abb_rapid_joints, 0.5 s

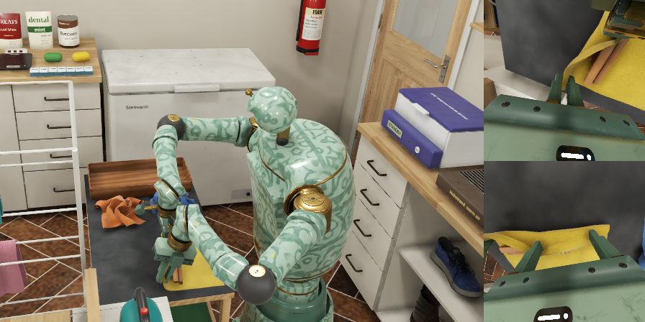R joints 112 4 -101 91 127 -96 113, 468 45 40, 0 0 -100, 2 -100 0, 90. L joints 97 48 -86 123 101 -105 17, 507 186 41, 32 0 -95, -95 0 -32, 11. Torso joints 217. Base. Camera 712 1371 1132, -28 -82 -50, -96 28 8
T_ROB_R: MoveAbsJ [112.5,4.0,-101.0,91.0,127.3,-95.6,113.5], vmax, fine, tool0;
T_ROB_R: g_MoveTo 90.3;
T_ROB_L: MoveAbsJ [97.4,48.4,-85.6,123.0,100.9,-104.8,17.3], vmax, fine, tool0;
T_ROB_L: g_MoveTo 11.1;
Set_torso [216.6];
Set_base [0.0,0.0,0.0];

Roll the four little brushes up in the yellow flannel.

T_ROB_R: MoveAbsJ [113.3,4.2,-101.0,93.4,127.6,-95.2,115.2], vmax, fine, tool0;
T_ROB_L: MoveAbsJ [99.1,48.5,-86.0,123.2,105.8,-106.2,18.0], vmax, fine, tool0;
T_ROB_L: g_MoveTo 6.8;
Set_base [-0.1,0.0,0.0];
